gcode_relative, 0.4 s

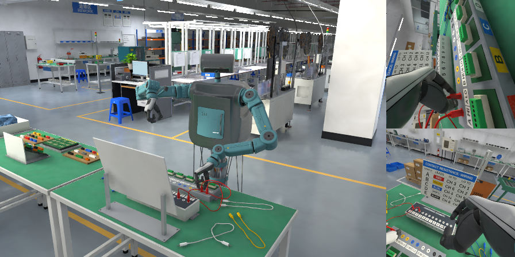R 520 -101 384, -12 45 -88, 99 -2 -14, 11, tips 17 29 107, 18 65 108, 6 43 74. L 494 178 57, 46 36 -81, -66 75 -5, 2, tips 12 -35 124, 16 -60 127, 6 -45 63. Base. Camera 1754 977 832, -79 -54 -28, -56 83 1

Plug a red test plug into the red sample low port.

T1 G91 G1 X0.0 Y0.0 Z0.0 A0.0 B0.0 C0.0 S10.9
T2 G91 G1 X0.0 Y0.0 Z0.0 A0.0 B0.0 C0.0 S16.3
T2 M100 (thumb) 2.0 9.1 1.0
T2 M100 (index) -1.1 -9.3 -1.0
T2 M100 (middle) 0.0 0.0 5.4
